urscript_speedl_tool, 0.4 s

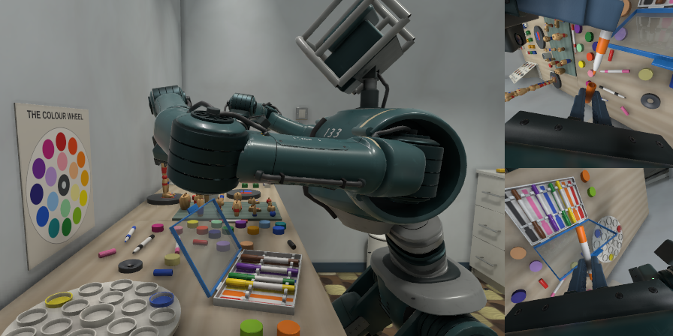R -72 110 772, -22 77 -60, -29 -63 -72, 11. L -177 111 797, -6 73 68, -28 64 -72, 14. Base. Camera 331, 0 13 99, 100 -1 0

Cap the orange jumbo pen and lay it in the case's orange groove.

speedl(in_tool([-0.005, 0.000, 0.011, 0.00, 0.00, 0.00]), a=5) # right
rq_move(255) # right
speedl(in_tool([0.005, 0.001, 0.006, 0.00, 0.00, 0.00]), a=5) # left
rq_move(254) # left
set_base([0.000, 0.000, 0.000])
